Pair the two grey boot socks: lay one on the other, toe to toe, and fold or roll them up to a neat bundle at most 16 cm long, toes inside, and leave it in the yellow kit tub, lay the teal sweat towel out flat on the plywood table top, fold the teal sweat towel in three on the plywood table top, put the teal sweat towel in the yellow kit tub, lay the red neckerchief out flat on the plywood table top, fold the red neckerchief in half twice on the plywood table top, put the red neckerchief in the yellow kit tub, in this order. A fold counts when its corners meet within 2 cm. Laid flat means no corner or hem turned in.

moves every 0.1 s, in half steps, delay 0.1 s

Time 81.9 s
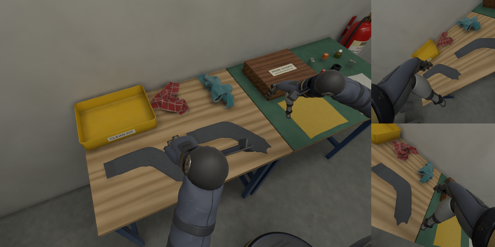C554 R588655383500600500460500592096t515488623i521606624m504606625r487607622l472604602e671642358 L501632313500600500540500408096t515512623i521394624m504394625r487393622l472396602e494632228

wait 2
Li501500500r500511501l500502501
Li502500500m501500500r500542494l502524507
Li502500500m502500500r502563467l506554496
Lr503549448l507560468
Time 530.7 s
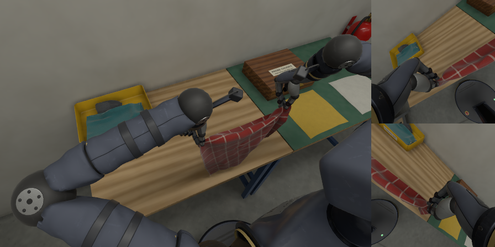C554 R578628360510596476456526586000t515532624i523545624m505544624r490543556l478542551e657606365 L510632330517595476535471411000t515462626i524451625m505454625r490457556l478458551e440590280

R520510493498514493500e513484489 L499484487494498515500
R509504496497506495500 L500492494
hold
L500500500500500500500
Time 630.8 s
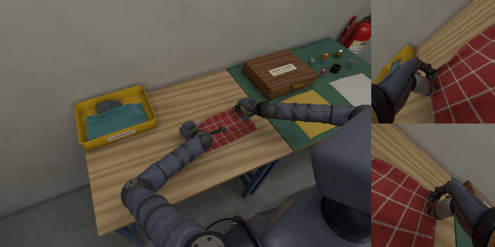C554 R569715422492598519460480589015t515531624i524562625m506562625r490540566l479539560e654648361 L504715389492598519540520411016t514468624i524438626m506438625r490460566l479461560e461659301

R498506510493500496500t500493501i500504500m500504500 L496506509492500498500t502506500i500496500m500496500
R498508510493500496500t500496501i500501500m500501500 L496506509494500499500t502503500i500499500m500499500e499490510
R498508508495500497500t500491500i500505500m500505500 L496506509495500497500t502508500i500494500m500495500
R500508508495500497500t500495500i500501500m500501500 L496506507495500497500t502504500i500498500m500499500
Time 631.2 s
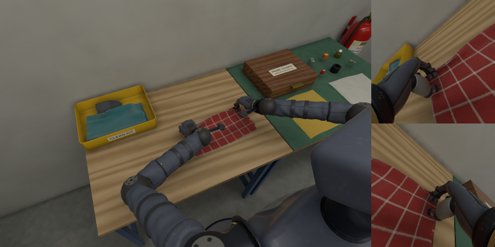C554 R568715423494599514459485590024t515527625i524565625m506565625r490540566l479539560e652647363 L504715390494599514541515410023t514473624i524435625m506435625r490460566l479461560e461658303

R500508508t500490500i500506500m500506500 L496506507494500499500t502509500i500494500m500494500
R500506508496500499500t500494500i500502500m500502500 L496506507496500499500t502506500i500498500m500498500
R500508506496500499500t500489500i500506500m500506500 L496504507496500499500t502511500i500494500m500494500
R499508506496500499500t500493500i500502500m500502500 L497504505t502507501i500498500m500498500
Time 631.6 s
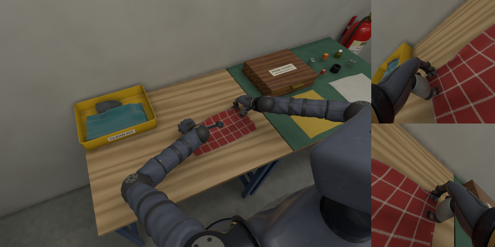C554 R568715425495599511459487590035t515520624i524570625m506570625r490540566l479539560e650647364 L503715392495599511541512410034t515479623i524430625m506430625r490460566l479461560e462657304

R499506506497500497500t500489500i500506500m500506500 L499504506498500500500t502511501i500494500m500494500
R499506504t500492500i500504500m500502500 L499506506497500497500t501507501i500498500m500498500
R499506506498500500500t500489500i500509500m500506500 L499506506t501511500i500494500m500494500
R499506506498500500500t500493500i500503500m500502500 L499506504498500500500t501507500i500498500m500498500
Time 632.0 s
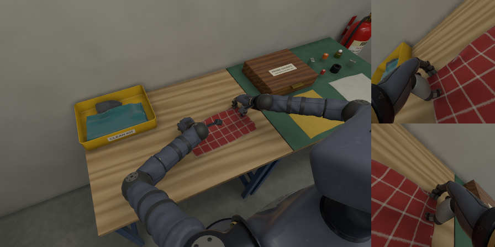C554 R567715426496599509459490591047t515514624i524576625m506575625r490540566l479539560e649646365 L502715393496600509541510409046t516486624i524425625m506425625r490460566l479461560e462656305

R501506504t500489500i500505500m500506500 L499506504t501510500i500494500m500494500
R501506504499500498500t500493500i500501500m500503500 L497506503498500500500t501506500i500498500m500498500
R501506504t500490500i500505500m500506500 L497506503t501510500i500494500m500494500
R499506504498500500500t500494500i500503500m500503500 L497506505498500500500t501506500i500498500m500498500
